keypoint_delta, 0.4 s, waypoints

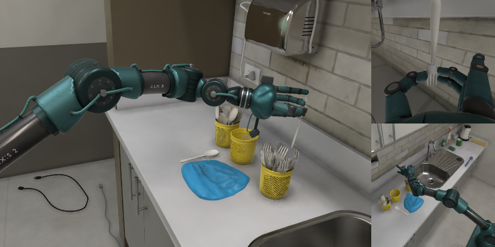R 334 347 838, 98 9 -20, 18 18 97, 18, tips 0 -21 129, 35 88 141, 12 15 130, -12 16 131, -35 81 144. Camera 615, 1 43 90, 100 -3 0

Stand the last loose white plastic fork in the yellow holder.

R495539505504504514498499485t500504497i500503498m500497499r500497499l500500500
